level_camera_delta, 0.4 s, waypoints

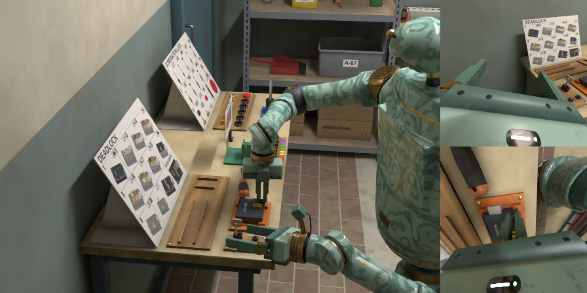R 117 927 1546, 0 100 1, 100 0 -5, 7. L 45 788 1144, -91 7 41, 41 30 86, 110. Base. Camera 966, 0 44 90, 100 1 0

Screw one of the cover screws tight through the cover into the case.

R500500501500523500497 L500500500 B500500500
